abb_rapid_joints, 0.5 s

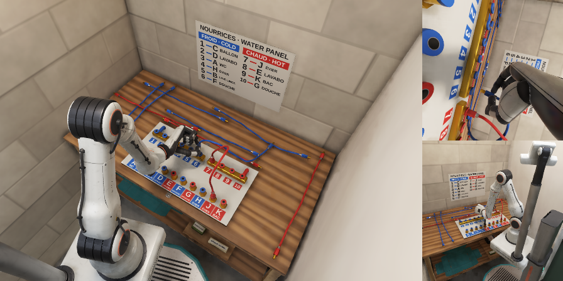R joints -3 25 141 52 -68 -61, 591 -130 113, 35 -82 -46, 92 38 3, 0, tips 25 51 154, 26 80 157, 9 64 87, -14 62 78, -31 60 71. Torso joints 588. Base. Camera -95 -352 1124, 58 14 -80, 24 -97 0
MoveAbsJ [-3.3,25.4,141.2,52.1,-68.2,-60.5], vmax, fine, tool0;
g_MoveTo 0.2;
Set_thumb [24.9,50.8,154.3];
Set_index [26.1,80.2,156.5];
Set_middle [9.2,64.3,87.4];
Set_ring [-14.3,61.8,78.1];
Set_little [-31.5,60.1,71.0];
Set_torso [588.5];
Set_base [0.0,0.0,0.0];

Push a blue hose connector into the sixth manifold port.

MoveAbsJ [-3.3,25.6,141.3,52.3,-68.9,-60.5], vmax, fine, tool0;
g_MoveTo 0.0;
Set_thumb [26.0,60.8,149.3];
Set_index [27.4,71.9,152.0];
Set_middle [9.1,64.2,87.6];
Set_ring [-14.3,62.2,78.7];
Set_little [-30.7,60.0,71.8];
Set_base [0.1,0.0,0.0];
